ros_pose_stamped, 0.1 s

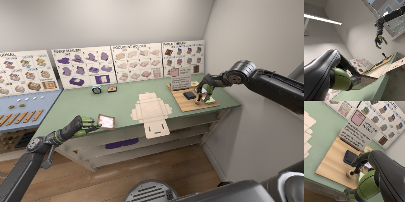R 462 -385 944, 1 0 -100, 100 -10 1, 55, tips 15 12 124, 24 82 126, 7 82 125, -10 40 66, -21 39 59. L 426 184 879, 28 -82 -50, -18 47 -86, 0, tips 16 -39 125, 18 -52 126, 7 -45 63, -10 -43 56, -22 -42 51. Base. Head -12 44. Camera 101 -18 1315, 70 -15 -70, -21 -98 0
right_pose: {position: {x: 0.4617, y: -0.3847, z: 0.9441}, orientation: {x: 0.740, y: 0.673, z: 0.003, w: 0.001}}
right_gripper: {position: 0.0554}
right_thumb: {thumb_x: 0.0150, thumb_y: 0.0117, thumb_z: 0.1244}
right_index: {index_x: 0.0239, index_y: 0.0820, index_z: 0.1256}
right_middle: {middle_x: 0.0066, middle_y: 0.0822, middle_z: 0.1250}
right_ring: {ring_x: -0.0100, ring_y: 0.0401, ring_z: 0.0657}
right_little: {little_x: -0.0214, little_y: 0.0391, little_z: 0.0593}
left_pose: {position: {x: 0.4256, y: 0.1839, z: 0.8788}, orientation: {x: -0.147, y: 0.854, z: -0.493, w: 0.077}}
left_gripper: {position: 0.0000}
left_thumb: {thumb_x: 0.0157, thumb_y: -0.0385, thumb_z: 0.1251}
left_index: {index_x: 0.0181, index_y: -0.0518, index_z: 0.1259}
left_middle: {middle_x: 0.0067, middle_y: -0.0450, middle_z: 0.0628}
left_ring: {ring_x: -0.0101, ring_y: -0.0426, ring_z: 0.0559}
left_little: {little_x: -0.0219, little_y: -0.0420, little_z: 0.0509}
base: {forward: 0.0000, left: 0.0000, turn_left: 0.000}
head: {pan: -0.211, tilt: 0.769}

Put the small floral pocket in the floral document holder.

right_pose: {position: {x: 0.4615, y: -0.3844, z: 0.9444}, orientation: {x: 0.740, y: 0.673, z: 0.003, w: 0.001}}
right_thumb: {thumb_x: 0.0151, thumb_y: 0.0117, thumb_z: 0.1244}
right_index: {index_x: 0.0239, index_y: 0.0821, index_z: 0.1256}
right_middle: {middle_x: 0.0058, middle_y: 0.0823, middle_z: 0.1250}
right_ring: {ring_x: -0.0100, ring_y: 0.0402, ring_z: 0.0656}
right_little: {little_x: -0.0211, little_y: 0.0389, little_z: 0.0589}
left_pose: {position: {x: 0.4367, y: 0.1427, z: 0.8818}, orientation: {x: -0.146, y: 0.856, z: -0.490, w: 0.078}}
left_thumb: {thumb_x: 0.0168, thumb_y: -0.0540, thumb_z: 0.1196}
left_index: {index_x: 0.0195, index_y: -0.0369, index_z: 0.1196}
left_middle: {middle_x: 0.0067, middle_y: -0.0450, middle_z: 0.0627}
left_ring: {ring_x: -0.0105, ring_y: -0.0421, ring_z: 0.0564}
left_little: {little_x: -0.0215, little_y: -0.0420, little_z: 0.0509}
base: {forward: 0.0000, left: 0.0001, turn_left: 0.000}
head: {pan: -0.210, tilt: 0.769}
